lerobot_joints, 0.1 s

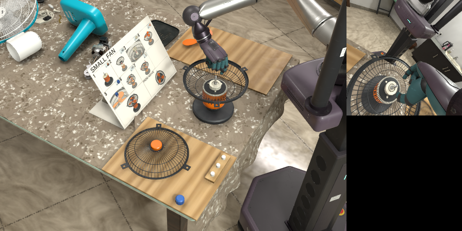R joints -11 78 75 78 135 -100 53, 335 338 234, 0 1 -100, -85 -52 -1, 27, tips 15 16 124, 15 74 125, 6 44 73, -10 40 65, -21 39 59. Torso joints 790. Base. Camera -839 946 1391, 64 -23 -74, -35 -94 -1
{"j1.pos": -10.8, "j2.pos": 78.2, "j3.pos": 74.9, "j4.pos": 78.0, "j5.pos": 134.6, "j6.pos": -99.7, "j7.pos": 53.2, "grip.pos": 29, "thumb_x.pos": 15.1, "thumb_y.pos": 16.3, "thumb_z.pos": 123.9, "index_x.pos": 15.3, "index_y.pos": 74.0, "index_z.pos": 124.9, "middle_x.pos": 6.3, "middle_y.pos": 43.6, "middle_z.pos": 73.2, "ring_x.pos": -10.0, "ring_y.pos": 40.2, "ring_z.pos": 65.1, "little_x.pos": -21.3, "little_y.pos": 39.3, "little_z.pos": 58.8, "t1.pos": 790.4, "forward.pos": 0.0, "left.pos": 0.0, "turn_left.pos": 0.0}

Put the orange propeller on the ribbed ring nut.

{"j1.pos": -9.6, "j2.pos": 75.8, "j3.pos": 74.8, "j4.pos": 81.4, "j5.pos": 127.8, "j6.pos": -99.4, "j7.pos": 45.0, "grip.pos": 36, "thumb_x.pos": 15.2, "thumb_y.pos": 12.4, "thumb_z.pos": 124.3, "index_x.pos": 15.4, "index_y.pos": 80.9, "index_z.pos": 125.1, "middle_x.pos": 6.3, "middle_y.pos": 43.5, "middle_z.pos": 74.0, "ring_x.pos": -10.1, "ring_y.pos": 40.2, "ring_z.pos": 65.2, "little_x.pos": -21.2, "little_y.pos": 39.2, "little_z.pos": 59.6, "t1.pos": 790.4, "forward.pos": 0.0, "left.pos": 0.0, "turn_left.pos": 0.0}
